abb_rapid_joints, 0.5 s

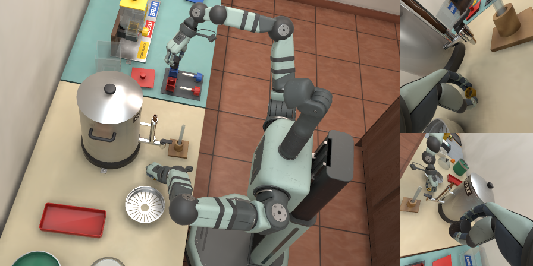R joints 164 39 17 86 24 -59 -78, 501 -294 338, 0 0 -100, 58 81 0, 26, tips 13 19 104, 20 57 105, 5 59 105, -8 36 47. L joints 111 20 47 115 28 26 -39, 469 30 12, 0 -1 -100, -84 55 -1, 23, tips 13 -25 103, 20 -60 105, 5 -60 105, -9 -34 53. Torso joints 644. Base. Camera 392 804 1612, -3 -54 -84, -97 -19 15
T_ROB_R: MoveAbsJ [164.0,39.3,17.2,86.4,23.8,-59.4,-78.3], vmax, fine, tool0;
T_ROB_R: g_MoveTo 26.3;
T_ROB_R: Set_thumb [12.9,19.4,104.5];
T_ROB_R: Set_index [20.1,57.4,105.3];
T_ROB_R: Set_middle [4.9,59.2,105.1];
T_ROB_R: Set_ring [-8.2,36.0,46.8];
T_ROB_L: MoveAbsJ [111.4,20.2,47.4,115.1,27.9,25.7,-38.6], vmax, fine, tool0;
T_ROB_L: g_MoveTo 23.0;
T_ROB_L: Set_thumb [13.3,-24.5,103.3];
T_ROB_L: Set_index [19.6,-60.0,105.2];
T_ROB_L: Set_middle [5.5,-60.2,104.5];
T_ROB_L: Set_ring [-8.6,-33.9,53.0];
Set_torso [644.4];
Set_base [0.0,0.0,0.0];

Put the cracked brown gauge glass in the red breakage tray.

T_ROB_R: g_MoveTo 11.3;
T_ROB_R: Set_thumb [12.1,32.3,101.5];
T_ROB_R: Set_index [19.1,53.3,104.2];
T_ROB_R: Set_middle [4.8,51.3,102.3];
T_ROB_R: Set_ring [-8.3,36.0,46.7];
T_ROB_L: MoveAbsJ [119.5,25.9,50.7,118.3,29.3,17.6,-33.4], vmax, fine, tool0;
T_ROB_L: g_MoveTo 24.8;
T_ROB_L: Set_thumb [12.4,-19.8,104.4];
T_ROB_L: Set_index [19.6,-58.9,105.2];
T_ROB_L: Set_middle [5.5,-59.1,105.3];
T_ROB_L: Set_ring [-8.7,-33.2,55.7];
Set_base [0.1,0.0,0.0];
